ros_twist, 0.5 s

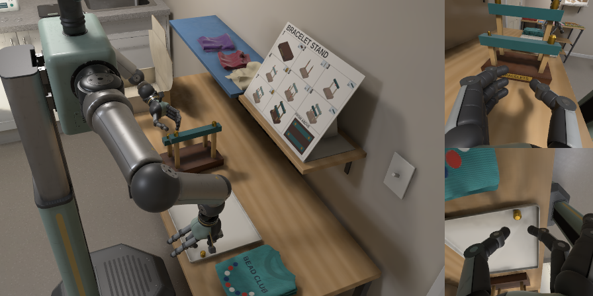R 290 -389 62, -2 21 -98, -100 9 4, 30, tips 0 -25 145, 23 102 130, 0 23 146, -23 102 130. L 386 231 90, 20 -94 -26, -98 -21 0, 36, tips 0 28 144, 23 -26 147, 0 -26 146, -23 -26 146. Base. Camera -21 -1181 1113, 33 72 -61, 92 -39 3

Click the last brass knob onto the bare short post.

right_twist: {linear: {x: 0.000, y: -0.009, z: -0.017}, angular: {x: 0.00, y: 0.00, z: 0.05}}
right_gripper: {position: 0.030}
right_thumb: {thumb_x: 0.000, thumb_y: 0.000, thumb_z: 0.000}
right_index: {index_x: 0.000, index_y: 0.000, index_z: 0.000}
right_middle: {middle_x: 0.000, middle_y: 0.000, middle_z: 0.000}
right_ring: {ring_x: 0.000, ring_y: 0.000, ring_z: 0.000}
left_twist: {linear: {x: 0.000, y: 0.000, z: 0.000}, angular: {x: 0.00, y: 0.00, z: 0.00}}
left_gripper: {position: 0.036}
left_thumb: {thumb_x: 0.000, thumb_y: 0.000, thumb_z: 0.000}
left_index: {index_x: 0.000, index_y: 0.000, index_z: 0.000}
left_middle: {middle_x: 0.000, middle_y: 0.000, middle_z: 0.000}
left_ring: {ring_x: 0.000, ring_y: 0.000, ring_z: 0.000}
cmd_vel: {linear: {x: 0.000, y: 0.000}, angular: {z: 0.000}}
